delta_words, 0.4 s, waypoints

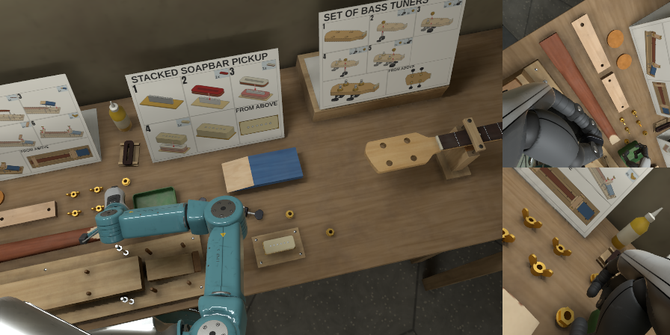R -379 1233 352, -1 100 0, -24 0 97, 19, tips 17 23 106, 17 70 108, 6 43 75. L -830 975 200, 89 12 44, 11 -99 5, 0, tips 15 -39 124, 24 -54 125, 7 -54 125. Base. Camera 1273, 0 93 36, 100 0 0

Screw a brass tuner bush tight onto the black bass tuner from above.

R left 1 down 41 near 1 ccw 1 close 1t500501501i500500499m500500499 L right 0t502486495i498507497m499510495 B500500500
